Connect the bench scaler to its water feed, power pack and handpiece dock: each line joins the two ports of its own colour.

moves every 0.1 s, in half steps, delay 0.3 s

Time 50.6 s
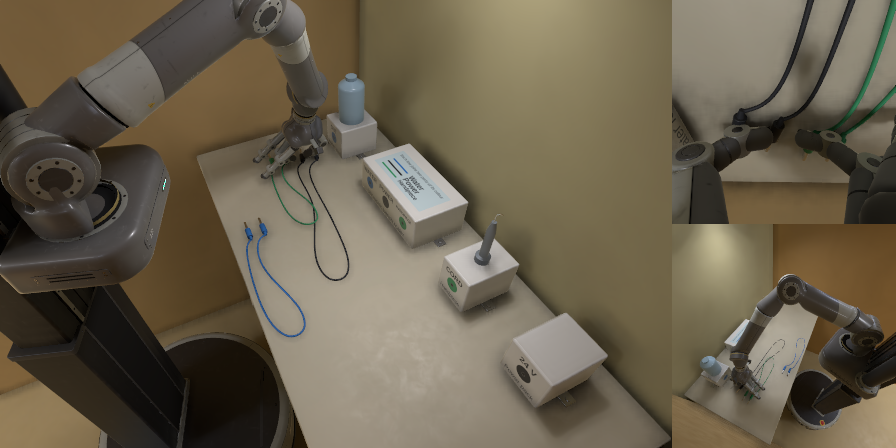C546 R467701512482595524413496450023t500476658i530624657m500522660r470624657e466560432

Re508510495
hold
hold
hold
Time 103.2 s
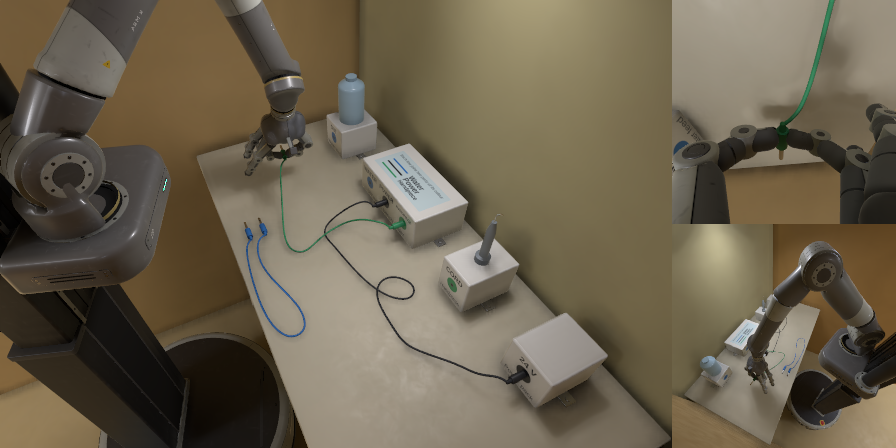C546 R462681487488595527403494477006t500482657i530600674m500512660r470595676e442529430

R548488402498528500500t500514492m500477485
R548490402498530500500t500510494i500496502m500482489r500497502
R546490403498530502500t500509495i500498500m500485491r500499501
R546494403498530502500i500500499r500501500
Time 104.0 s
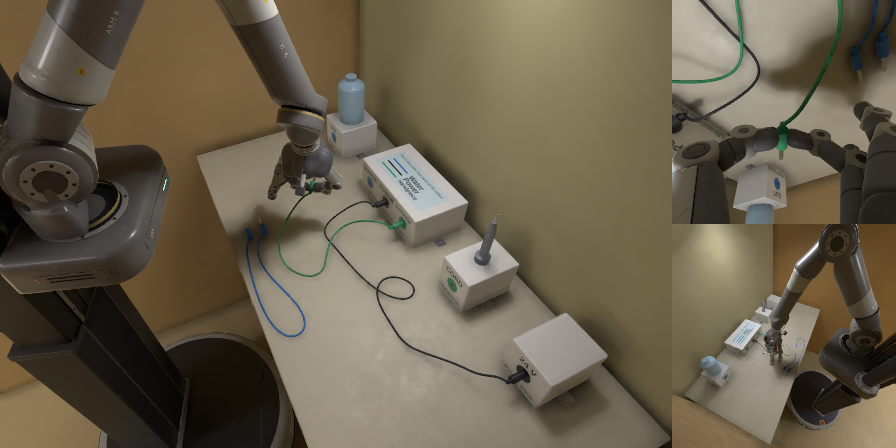C546 R483676444500596530403493522007t500482657i530592677m500512660r470592678e448519403

R550502404498530500500
R548504404498528502500
R550504404498528500500
R552508404498530500500
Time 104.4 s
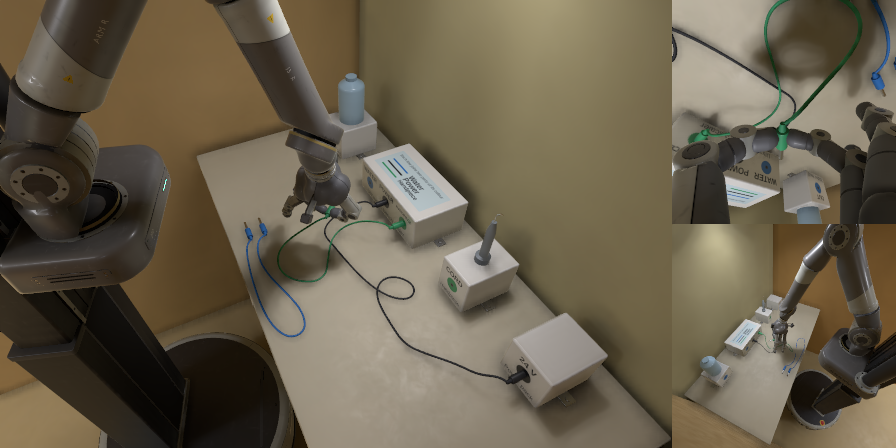C546 R493676425505596529409492541007t500482657i530594677m500512660r470593677e451519394

R554510406498530500500
R557512407498530500500
R559516411498530500500
R566524417498530500500e537534470
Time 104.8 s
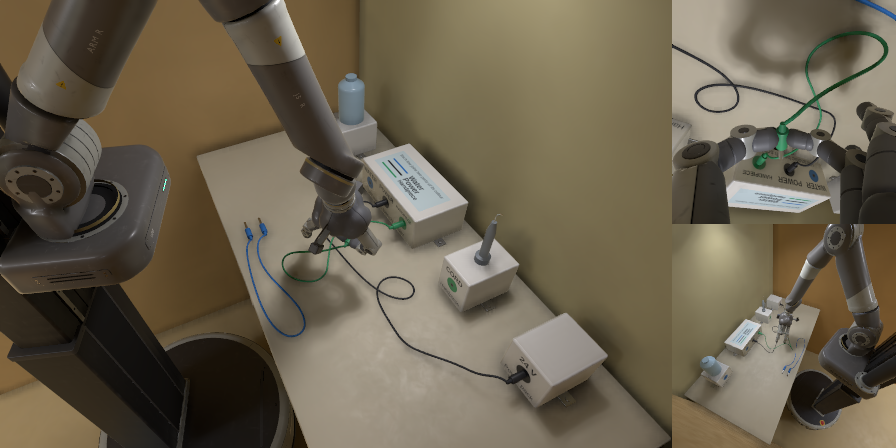C546 R504677403510596526421491560007t500482657i530594677m500512660r470594676e454521387

R570532424498530500500t500511494i500501499m500482489r500501500e543542473
R578540441500530500500t500510494i500500499m500483490e549554489
R585546463500528500500t500512493m500480488e551562505
R582540491498526500500t500514491m500477485e542558520
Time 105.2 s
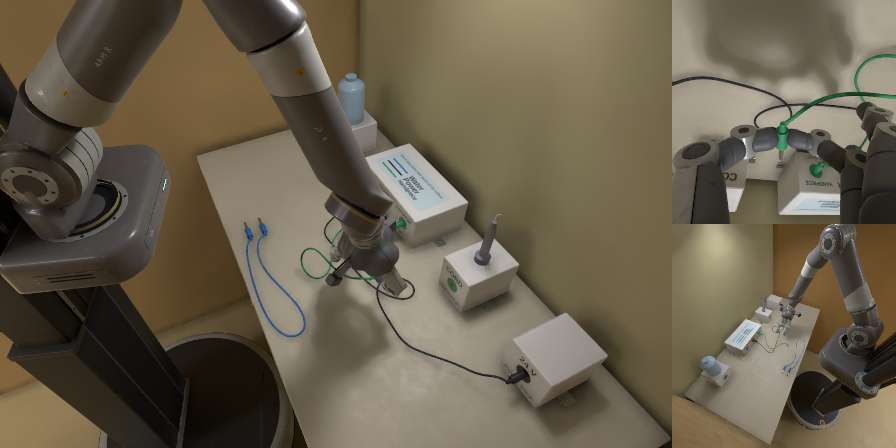C546 R518681384514596523437491577007t500482657i530594677m500512660r470594676e461527381

R572530512498522498500t500516490i500501500m500474482e531546531
R554516520498512498500t500518488m500472479e519532528
R536504518500504498500t500520487m500469477e510520521
R519500510t500519488i500499501m500471479r500499500e503508512
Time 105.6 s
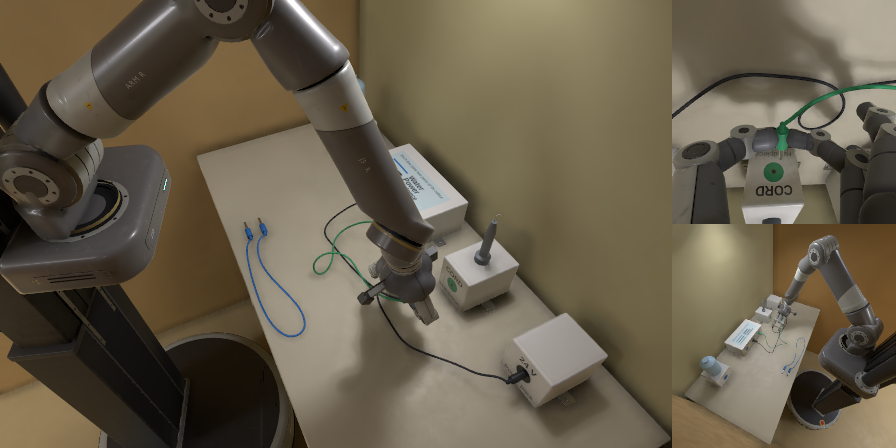C546 R538691378518597519456491589006t500482657i530594676m500512660r470595676e474542383

Rt500516490i500496502m500475483r500496502e500500502
Rt500512492i500492503m500479487r500493503
Rt500509495i500494502m500484491
Ri500499500m500485491r500499500
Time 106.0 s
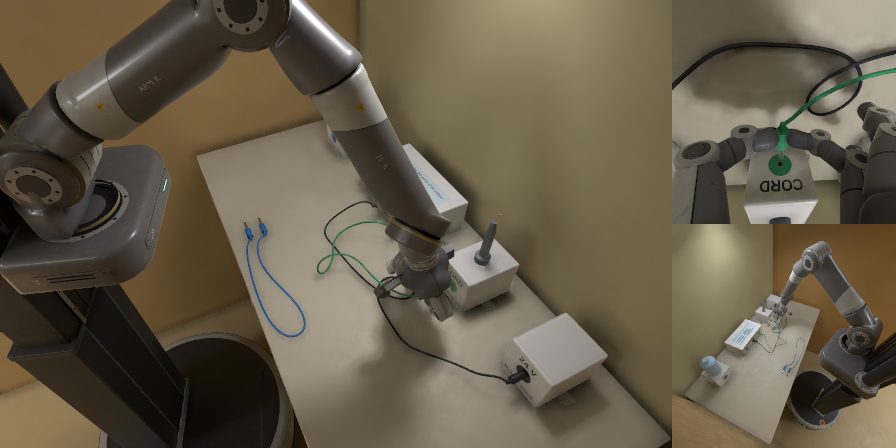C546 R543692380519596518458491590006t500483657i530594676m500512660r470594676e475545386

R504500502498500502500i500504499r500503499
R511502505
R513502507498502502500i500504499r500504498
R515500504
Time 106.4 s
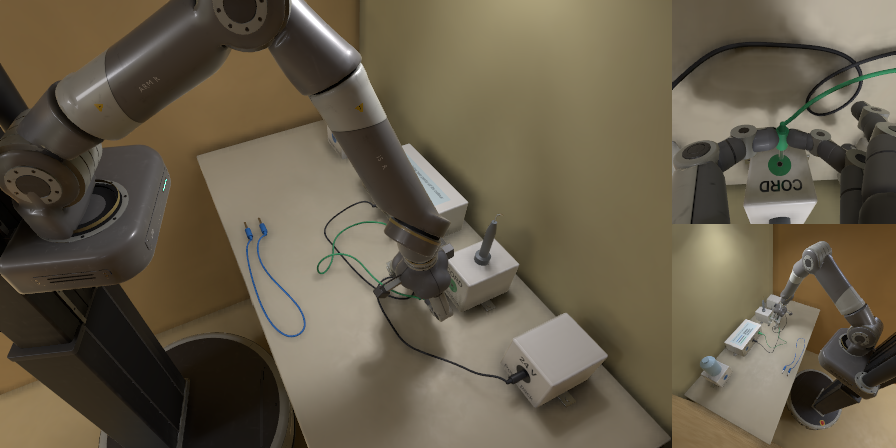C546 R543692380519596518458491590007t500482657i530589678m500512660r470589679e475545386

R513500507
R513500507
R515500506
R513500505
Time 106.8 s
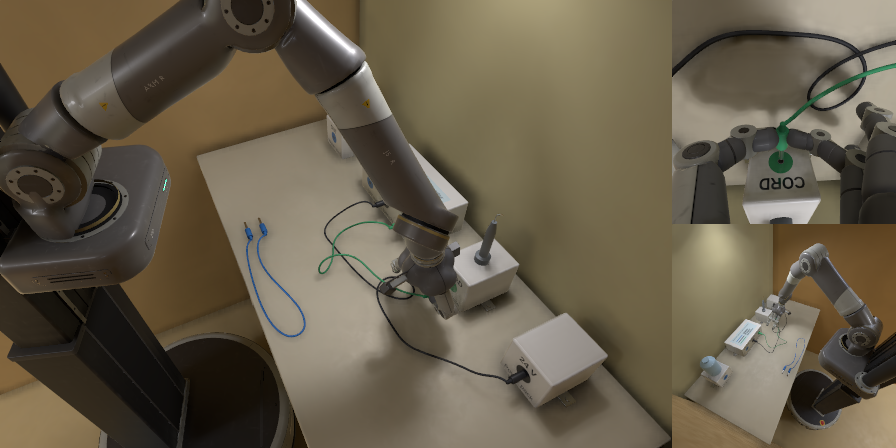C546 R546692382518597517458492591007t500482657i530594677m500512660r470593677e476547389

R511500505
R509500505
R509500505
R513500505t500510494i500500499m500483490r500501500
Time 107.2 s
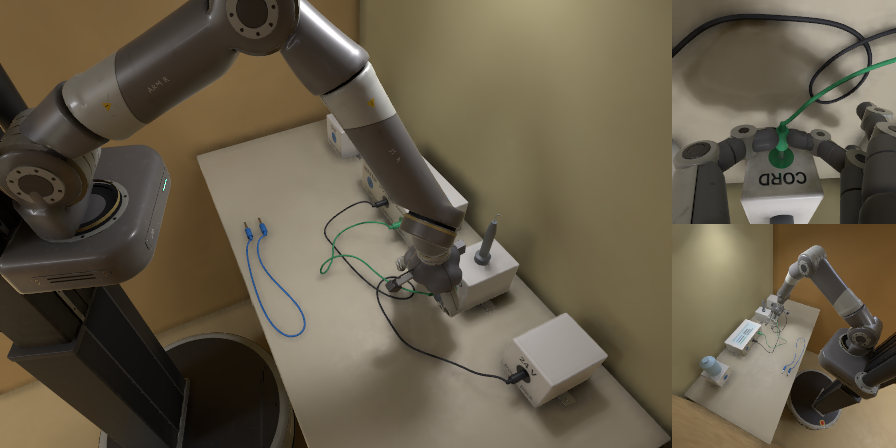C546 R549692383518597517458492591007t500482657i530594677m500512660r470594676e477549390

R517500508t500512493m500480488
R521500510t500514491i500501499m500477485
R523500512t500516490m500474483
R525500511t500518488m500472480
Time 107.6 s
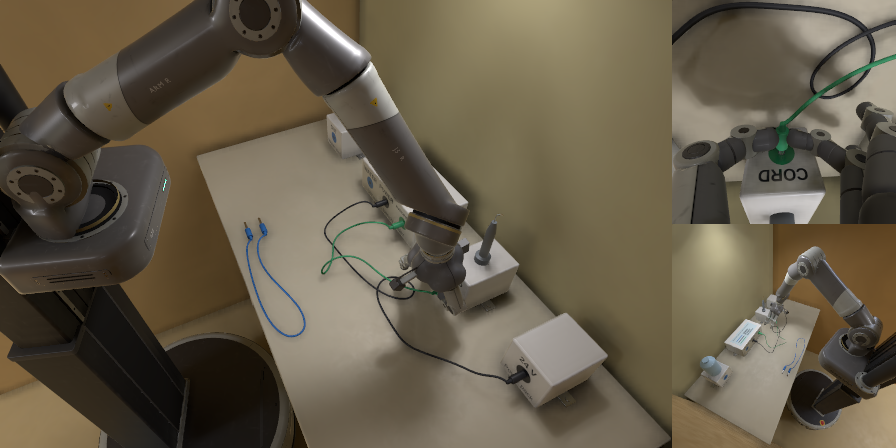C546 R551693384518597517458492591006t500482657i530593677m500512660r470595676e478550391

R519500508t500520487m500469477
hold
R511498505
hold
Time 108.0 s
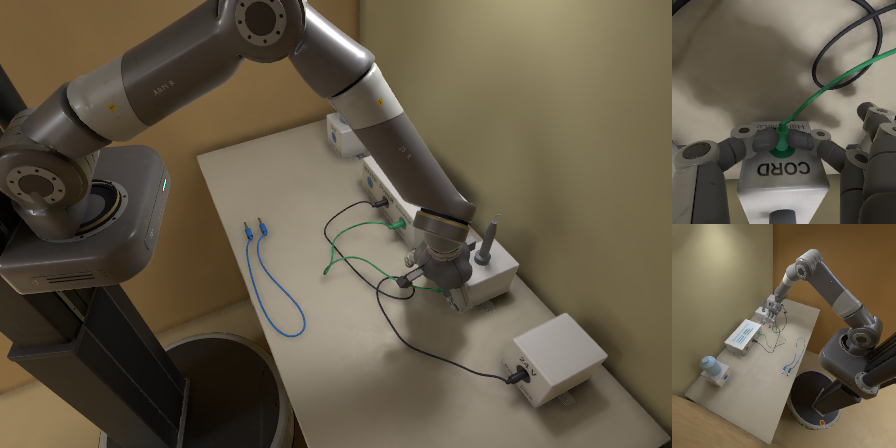C546 R553693385517597517458492591006t500483657i530594676m500512660r470595676e478552392

hold
R513498507
R515498506
hold
R515498508
R511498505
R506498503
R500498500
R496498498
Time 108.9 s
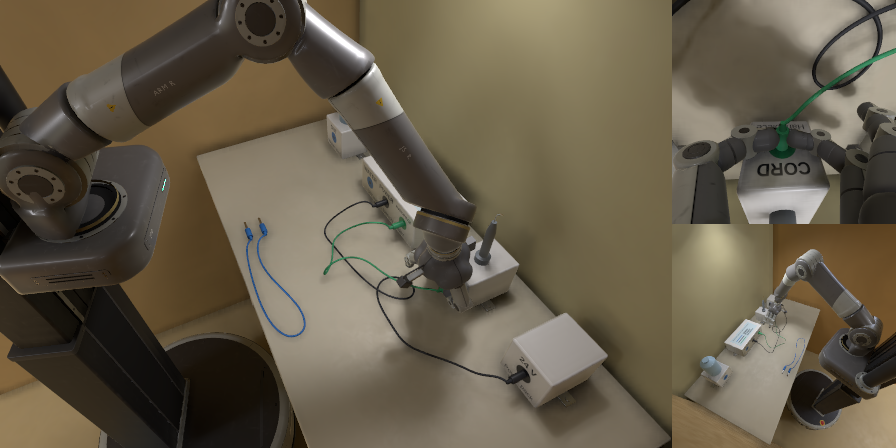C546 R553693385517597517459492591006t500483657i530594676m500512660r470595676e478552393

R496498498
R496498498t500518488i500499501m500470478r500499500
hold
Rt500519487m500469476
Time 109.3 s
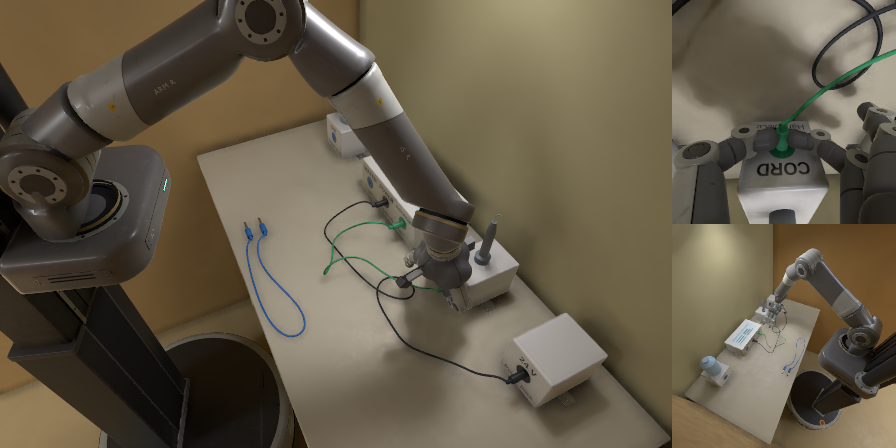C546 R553693385518597517458492591006t500483657i530594676m500512660r470595676e478551392

Rt500515491i500500499m500475483
R498498498t500505497i500501500m500490495
R500498500t500499500m500500501
Rt500498500m500502500
R498500498t500497500i500499500m500503500
Rt500496499m500504499
Rt500492500i500514492m500509499r500514493
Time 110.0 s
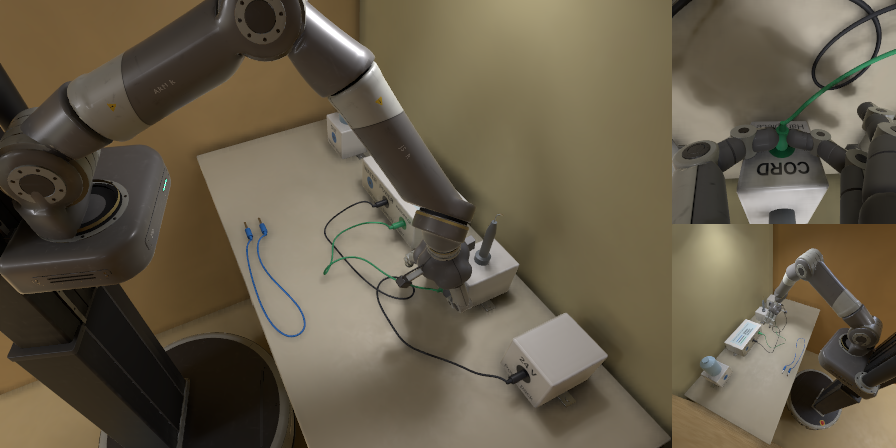C546 R553692385518597517458492591009t500481658i530595676m500513661r470594676e478551392

R500500500t500495500i500523487r500520489
Rt500498501i500522486m500505500
R498498500i500516489r500516489
R489488495i500510492r500513491
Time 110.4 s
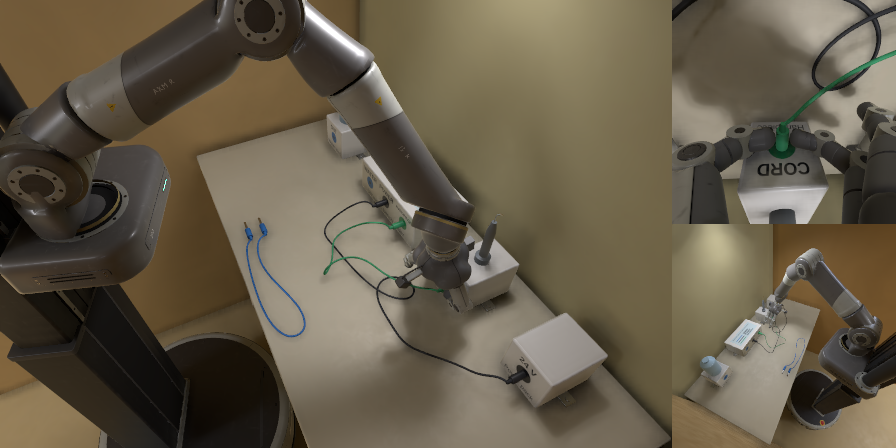C546 R553692385518597517458492591017t500477657i530597675m500518660r470597675e478551392

R479476490r500510492
R458464484500496500500i500503497
R436458485500490500500e465440478
R419460497502482500500r500503497e459434474
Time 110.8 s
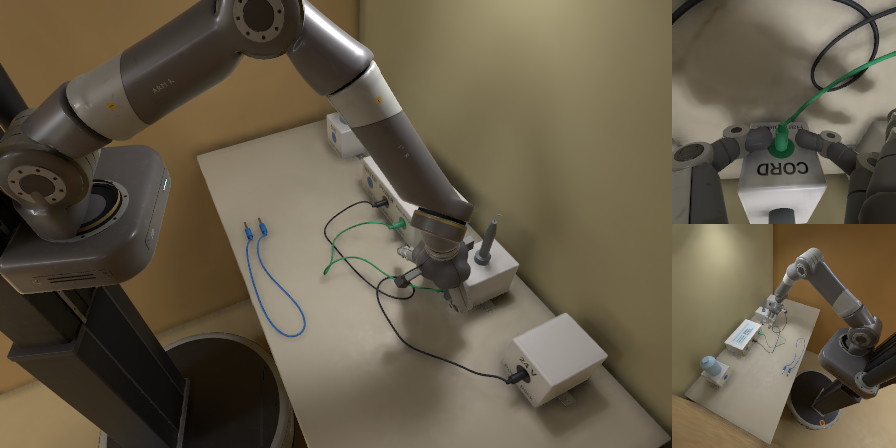C546 R552692385518597517458492591024t500475658i530621660m500523660r470620661e477550392

R409468512502474500500r500504496e457438478
R408476526500470500500e458446484
R407484536500470500500e461454488
R408488544502470502500r500503497e463460492
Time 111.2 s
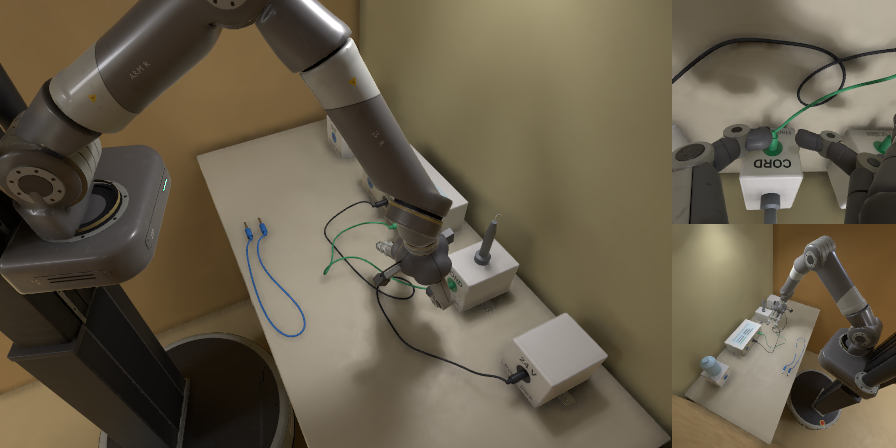C546 R539683382517597519451492587024t500475658i530624657m500523660r470622660e470538388

R413490548502470502500e467466495
R415492551502470500500e470470497
R415494555502470500500e472474499
R416496557500470500500r500503497e474478501
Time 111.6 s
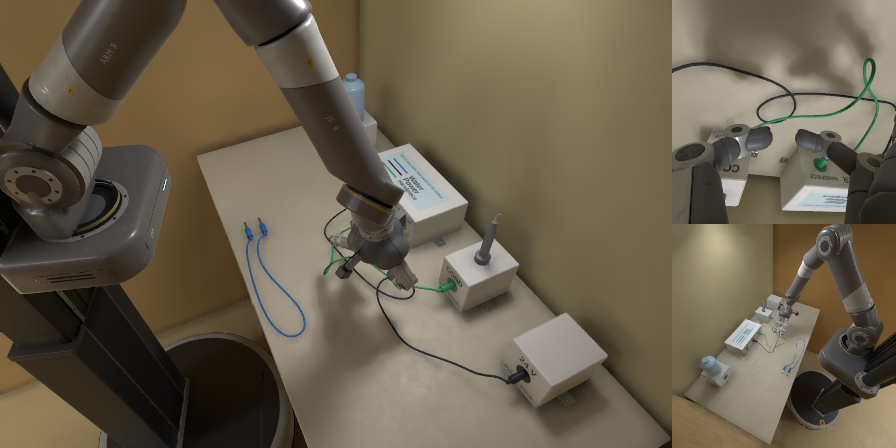C546 R518679390513596523433492574024t500475658i530624657m500523660r470622660e461526385

R418498557500470500500e476480501
R420498557502470500500e478484502
R420498559502470500500r500503497e480486504
R420498561502470500500
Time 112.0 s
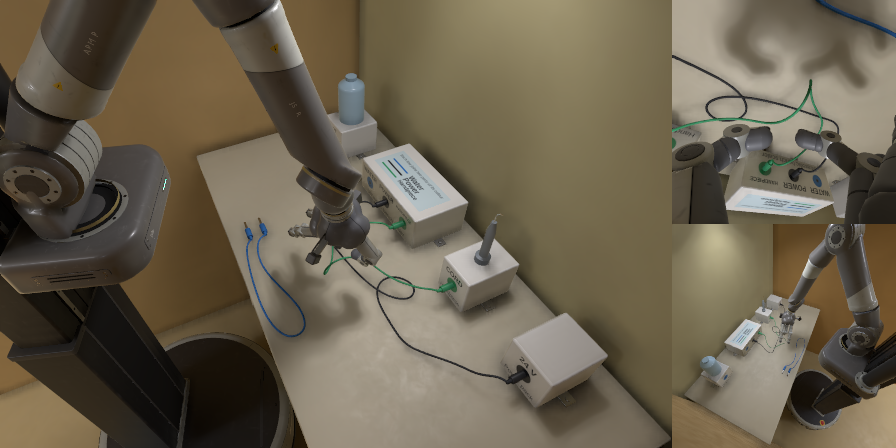C546 R499677402509596526418493556024t500475658i530624657m500523660r470621661e454520384

R420500561502470500500r500503497
R422500561502470500500r500503497
R422502561502470500500r500506494
R422504561502470500500
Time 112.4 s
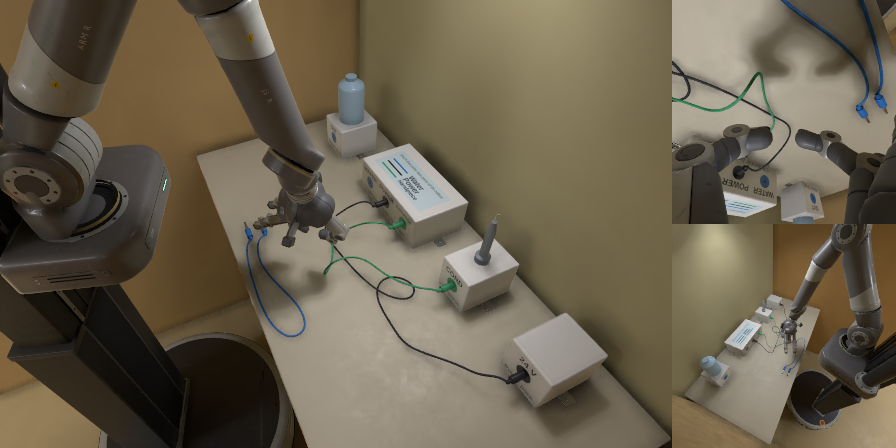C546 R481677415504596528407493536024t500475658i530624657m500523660r470619662e449517385

R424504560502470500500r500507494
R431506554502470500500
R443508546502472500500r500503497
R459510533502476500500r500503497
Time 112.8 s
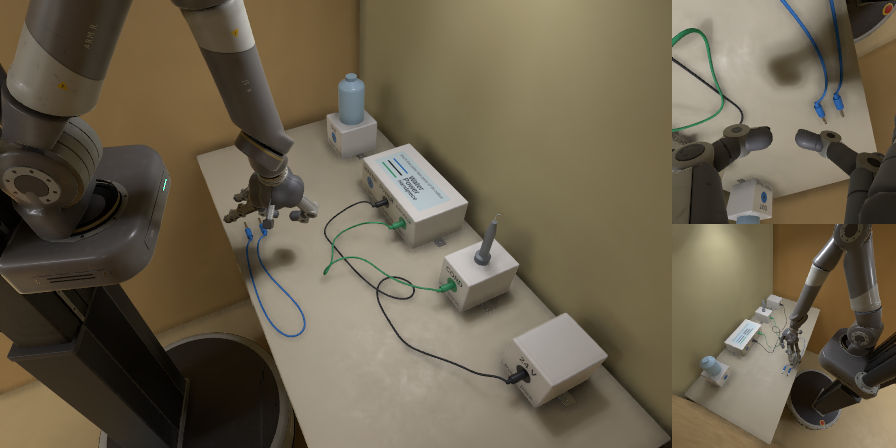C546 R461677430497596528401494510024t500475658i530624657m500523660r470619662e449517387

R476512521502482500500
R489508509502490500500r500505496
hold
Rr500503497
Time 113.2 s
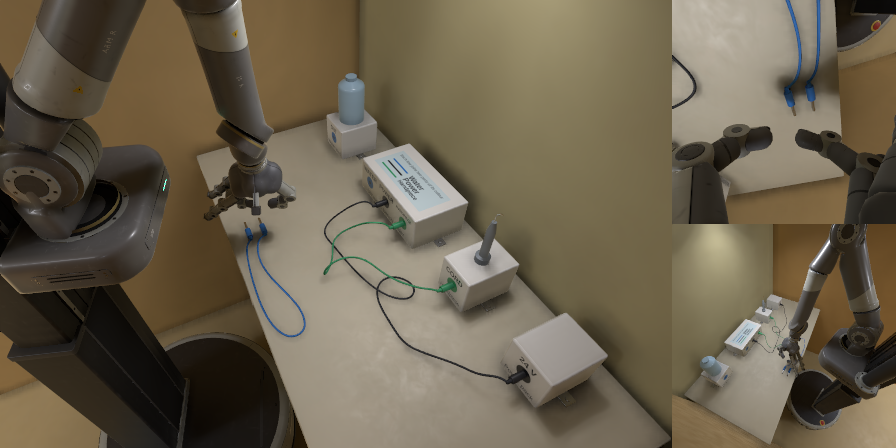C546 R451679439493596528400495492024t500475658i530624657m500523660r470621660e452519389

hold
R500506502500498500500
R498536504500486500500
R498568504500472502500
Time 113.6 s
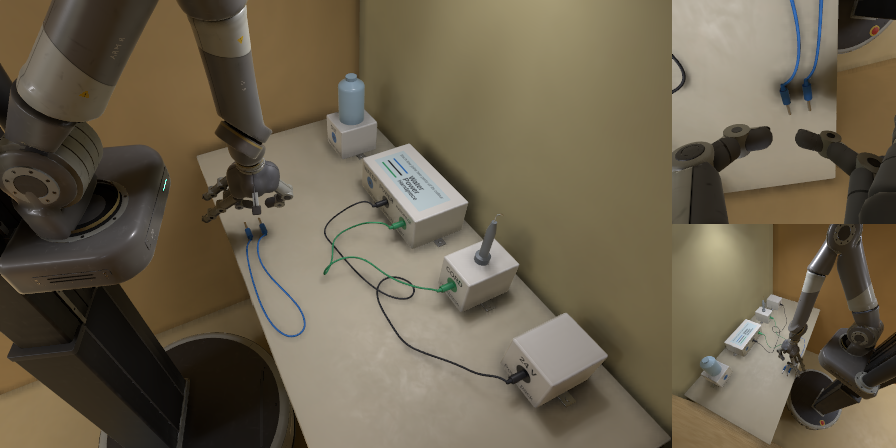C546 R449680440492596528401495487024t500475658i530624657m500523660r470625657e454521388

R500582502500466502500
R500576502498468500500
R498552500498482500500
R498528500500494500500
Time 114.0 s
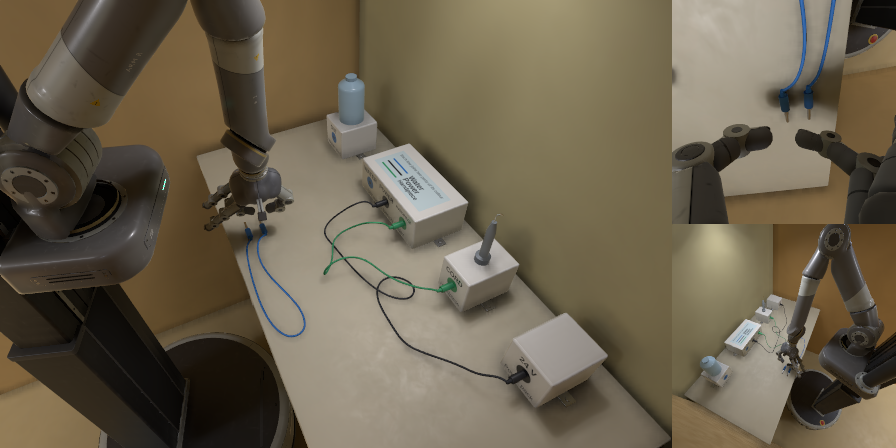C546 R449690441487595527404494473024t500475658i530624657m500523660r470625657e467534390

R504514500
R510508501
R515508506
R519506510
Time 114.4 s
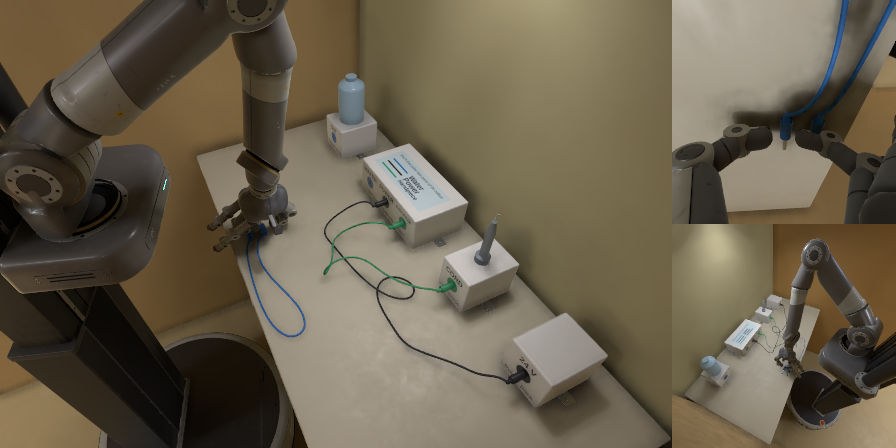C546 R449700441483595525408494461024t500475658i530624657m500523660r470625657e472541392

R519506508
R517506506m500499500
R513506505
R508506503
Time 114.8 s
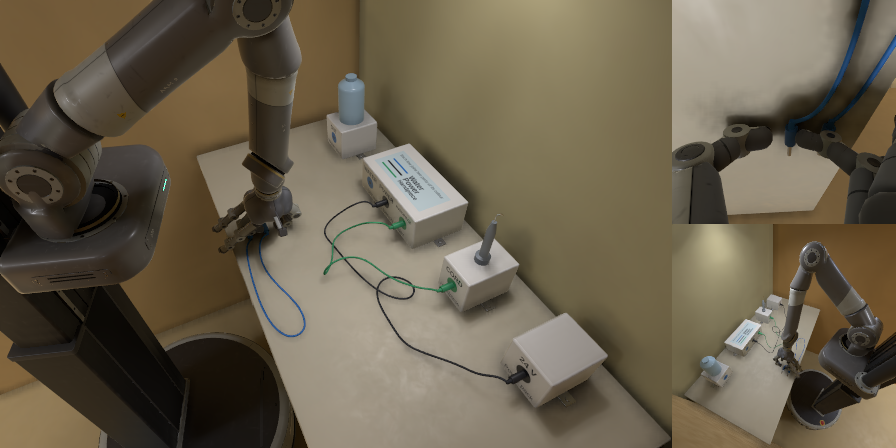C546 R452702442483595525408494462024t500475658i530624657m500523660r470625657e472542395

hold
hold
hold
Rt500503501m500495500
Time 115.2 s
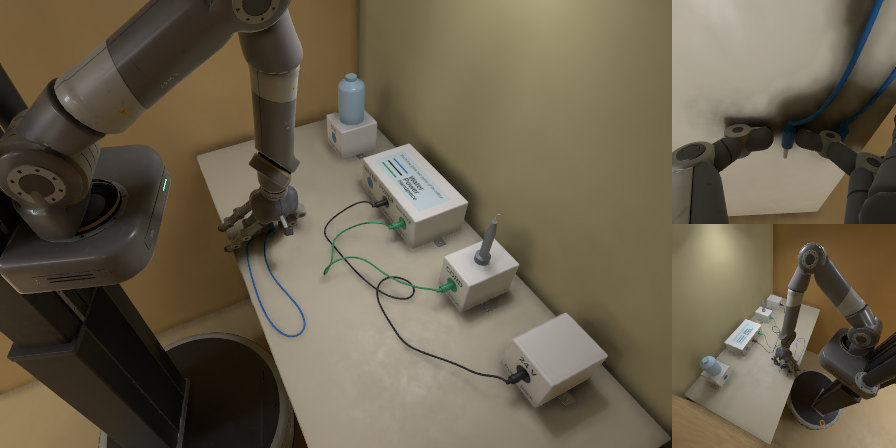C546 R455703443484595525408494462022t500477657i530624657m500522660r470625657e472543398

R500506500
hold
R498504498t500502501m500495500
hold
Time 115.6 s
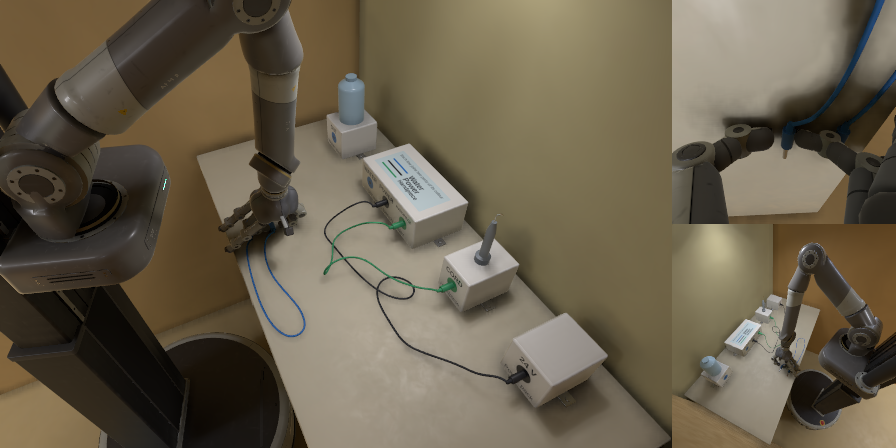C546 R455703443484595525408495462020t500477657i530624657m500521660r470625657e472543398

Rt500502501m500495500
R498502498t500503501m500500501
Rt500502500i500499501m500494497r500499501
Rt500509495i500495505m500482489r500493506
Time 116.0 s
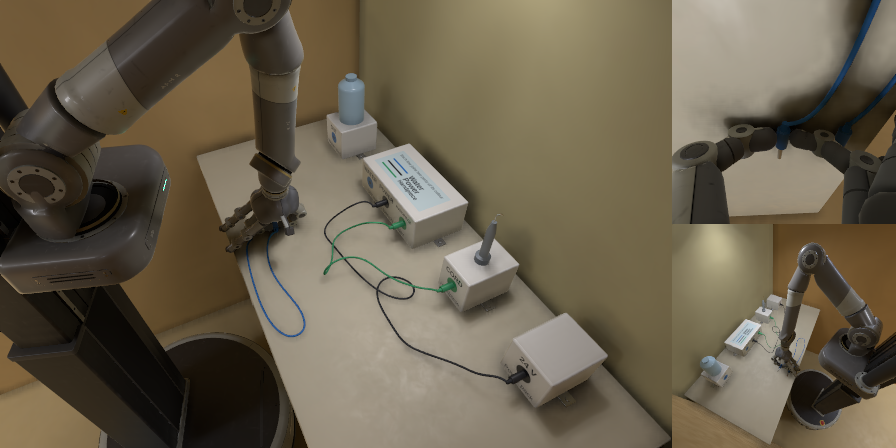C546 R455703443484596525408495462012t500480657i530624657m500515660r470625657e472543398

Rt500516490i500493506m500471479
Rt500518488i500493506m500470478r500492506
Rt500520488i500492506m500469478r500492506
Ri500492506r500492506
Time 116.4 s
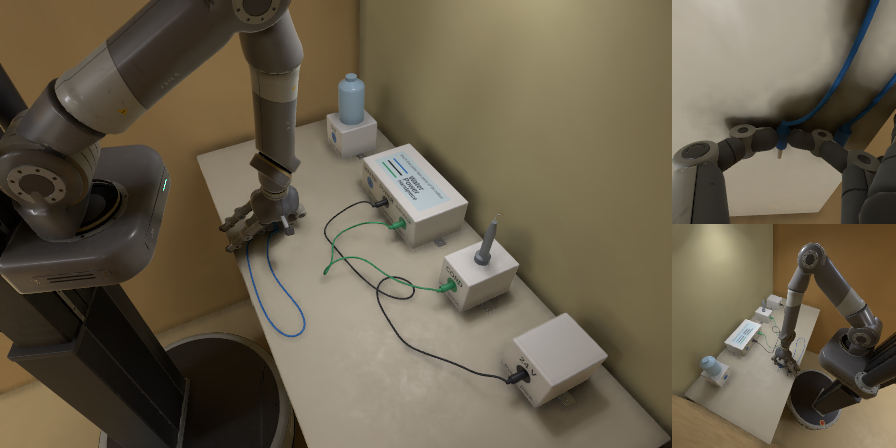C546 R455703443484595525408495462007t500482657i530622659m500512659r470621660e472543398

R500496500r500492505
R500488502t500520487i500492506r500492505
R502476502500504498500i500492506r500492505
R504464502500508498500i500492505m500470478r500492505
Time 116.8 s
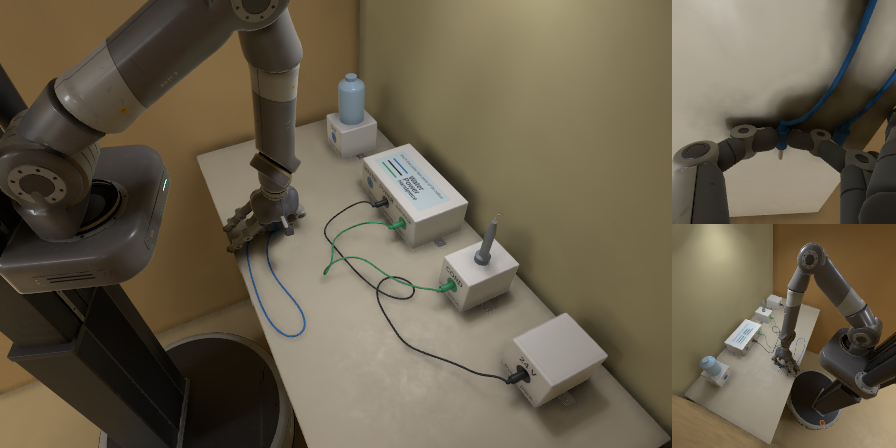C546 R455703443483595525408494462006t500482657i530619662m500512660r470612667e471542399

R508456503500518500500t500516490i500492505m500474482r500492505
R513454507500530502500t500513492i500492505m500479486r500491504
R519456510500536502500t500512493i500492505m500480488r500493503e472462485
R525460511500538502500t500514491i500492505m500477485e469464493
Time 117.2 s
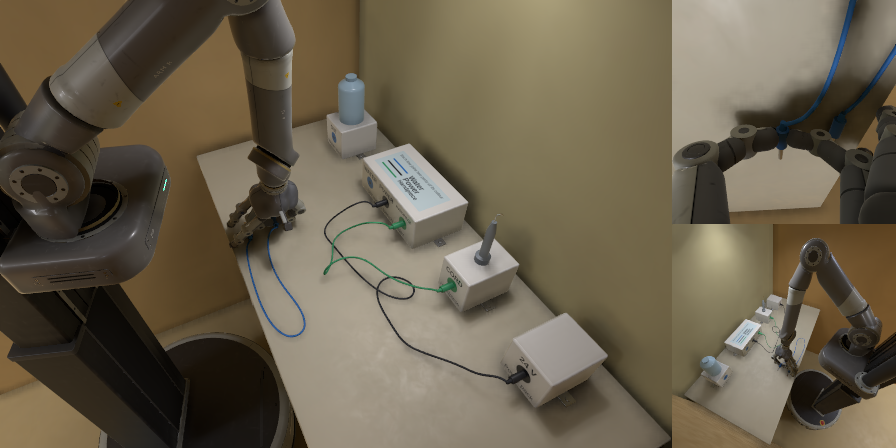C546 R455698443485596525407494465006t500482657i530610668m500512660r470604672e467537400

R530466513500538500500t500516490i500494503m500474483r500498501e465468508
R532470517498536500500t500518488i500497501m500472480e464472518
R538476520498536502500t500520487m500469477e468478523
R542482520500538502500i500499500e473486529
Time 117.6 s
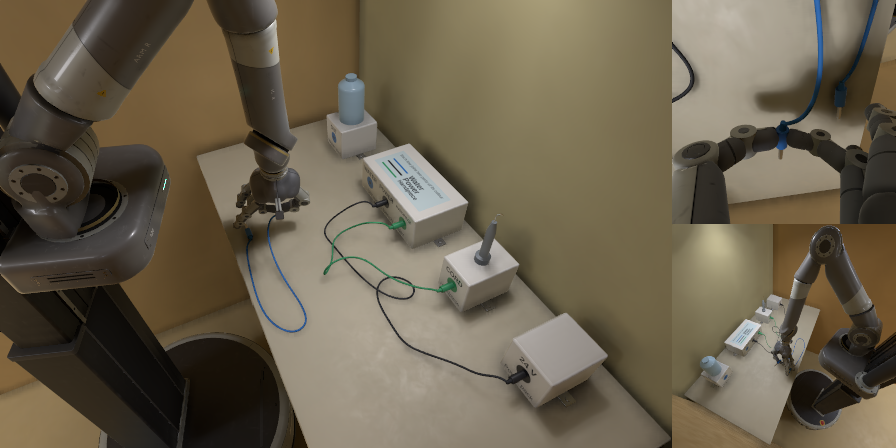C546 R460689445491595528401493490006t500482657i530601674m500512660r470595676e460528398

R544488519500536500500i500497501r500501499e479492528
R545492521498536500500e485498530
R545498521498538500500e491504531
R545504521500538500500e493508531
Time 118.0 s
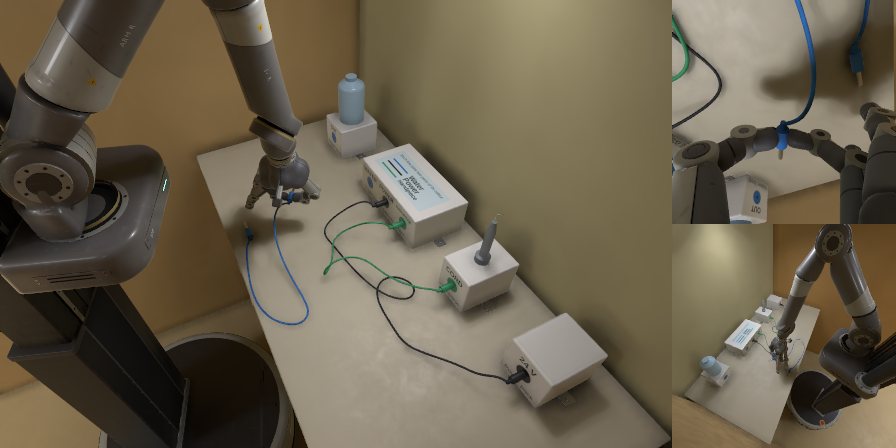C546 R468683449498596529402492519006t500482657i530597675m500512660r470594677e453523404

R544508519500536500500e497514532
R542512520498536500500e500516534
R542514520498538500500e500518536
R542518520500538500500e498522540
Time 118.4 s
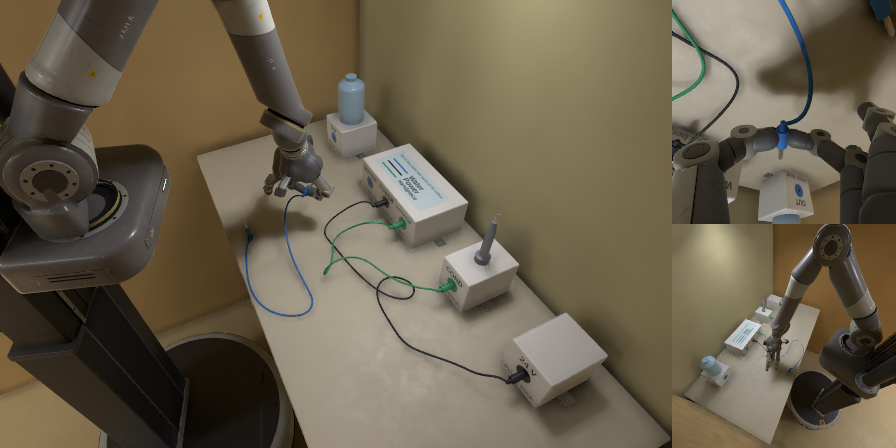C546 R478683454506596528412492546006t500482657i530595676m500512660r470594676e450524411

R540520520500536500500e497524545
R540520520500536500500e491526551
R540518520498538500500e482528560
R540518520498536500500e475530565
